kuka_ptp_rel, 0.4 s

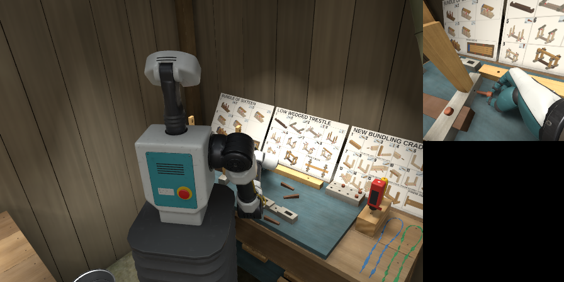R joints 17 5 86 26 -53 31, 591 -176 49, 25 64 -73, 93 -37 0, 3, tips 15 34 124, 16 57 126, 7 46 63, -10 42 56, -22 42 51. Torso joints 422. Base. Camera -814 -302 960, 86 21 -47, 20 -98 -7

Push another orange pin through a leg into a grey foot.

PTP_REL {A1 -0.05, A2 0.04, A3 -0.10, A4 0.08, A5 0.14, A6 -0.08}
GRIP(0.0)
